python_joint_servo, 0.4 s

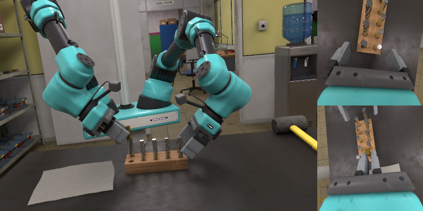R joints -1 45 83 37 44 -100, 710 -144 108, 21 70 -69, 96 -29 0, 10. L joints -9 64 58 24 69 74, 741 25 56, -20 -64 -74, -96 29 1, 94. Camera 1426 -248 350, -93 28 -23, 30 95 -9
right.servo_j([-0.017, 0.790, 1.455, 0.645, 0.764, -1.744])
right.gripper.move(0.010)
left.servo_j([-0.165, 1.115, 1.012, 0.422, 1.202, 1.292])
left.gripper.move(0.094)

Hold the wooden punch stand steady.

right.servo_j([-0.012, 0.792, 1.461, 0.656, 0.756, -1.764])
right.gripper.move(0.001)
left.servo_j([-0.167, 1.124, 1.016, 0.424, 1.189, 1.288])
